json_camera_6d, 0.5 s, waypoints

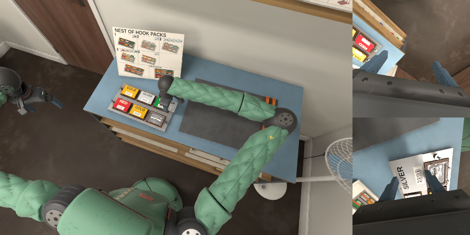R -45 -77 999, -1 37 93, -36 87 -35, 65. L -583 -46 772, -2 37 93, -98 16 -8, 110. Base. Camera 1000, 2 -37 -93
{"right": {"position": [-0.045, -0.077, 0.999], "rotation": [0.933, 0.337, -0.125, -0.359, 0.865, -0.349], "gripper": 0.065}, "left": {"position": [-0.583, -0.046, 0.772], "rotation": [0.174, 0.915, -0.365, -0.985, 0.155, -0.079], "gripper": 0.110}, "base": [0.000, 0.000, 0.000]}

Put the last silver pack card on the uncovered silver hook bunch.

{"right": {"position": [-0.120, -0.016, 0.999], "rotation": [0.925, 0.357, -0.127, -0.379, 0.857, -0.350], "gripper": 0.062}, "left": {"position": [-0.583, -0.046, 0.772], "rotation": [0.174, 0.915, -0.365, -0.985, 0.155, -0.079], "gripper": 0.110}, "base": [0.000, 0.000, 0.000]}
